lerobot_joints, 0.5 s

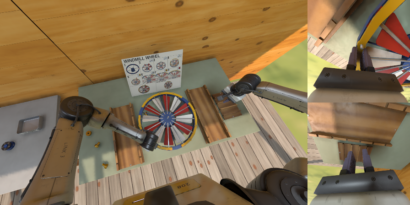R joints 58 88 -86 111 -102 64 -84, 356 -509 193, 0 1 -100, 95 32 0, 22. L joints 74 5 -130 119 53 -64 -12, 231 2 83, -1 0 -100, 62 -78 0, 13. Torso joints 483. Base. Head -15 69. Camera 214 -14 800, 35 -9 -93, -26 -97 0
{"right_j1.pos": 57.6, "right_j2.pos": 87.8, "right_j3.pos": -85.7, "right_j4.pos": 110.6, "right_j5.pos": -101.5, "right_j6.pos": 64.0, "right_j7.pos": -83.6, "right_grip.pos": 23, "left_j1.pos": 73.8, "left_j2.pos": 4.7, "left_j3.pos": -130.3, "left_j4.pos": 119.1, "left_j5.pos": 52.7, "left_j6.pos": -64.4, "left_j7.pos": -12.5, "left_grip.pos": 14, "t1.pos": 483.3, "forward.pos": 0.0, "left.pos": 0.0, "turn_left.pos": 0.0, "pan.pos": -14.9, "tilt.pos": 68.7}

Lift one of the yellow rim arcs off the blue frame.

{"right_j1.pos": 57.6, "right_j2.pos": 87.7, "right_j3.pos": -85.7, "right_j4.pos": 110.6, "right_j5.pos": -101.5, "right_j6.pos": 64.0, "right_j7.pos": -83.5, "right_grip.pos": 23, "left_j1.pos": 78.0, "left_j2.pos": 6.6, "left_j3.pos": -127.9, "left_j4.pos": 124.9, "left_j5.pos": 57.2, "left_j6.pos": -65.0, "left_j7.pos": -13.9, "left_grip.pos": 0, "t1.pos": 483.3, "forward.pos": 0.0, "left.pos": 0.0, "turn_left.pos": 0.0, "pan.pos": -14.9, "tilt.pos": 68.6}
